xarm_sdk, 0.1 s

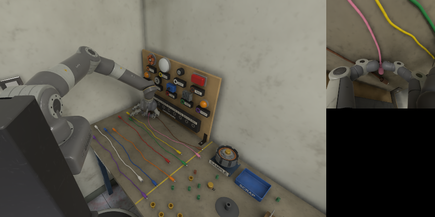R 665 -297 6, 24 5 -97, 23 97 10, 5, tips 0 -15 158, 30 124 157, 0 13 160, -30 125 157. Base. Camera -367 -329 798, 82 -6 -58, -7 -100 0
arm.set_servo_cartesian([665.0, -296.9, 5.7, 173.9, 12.7, 165.2])
arm.set_gripper_position(31)
arm.move_thumb(0.0, -15.5, 157.7)
arm.move_index(30.3, 124.5, 157.1)
arm.move_middle(0.0, 13.3, 159.9)
arm.move_ring(-30.3, 124.8, 156.8)
base.move(0.0, 0.0, 0.0)

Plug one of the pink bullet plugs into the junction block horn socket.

arm.set_servo_cartesian([665.9, -296.3, 4.7, 173.9, 12.8, 165.2])
arm.set_gripper_position(7)
arm.move_thumb(0.0, -12.0, 157.7)
arm.move_index(30.3, 124.6, 157.0)
arm.move_middle(0.0, 9.8, 159.9)
arm.move_ring(-30.3, 124.7, 156.9)
base.move(0.1, 0.0, 0.0)
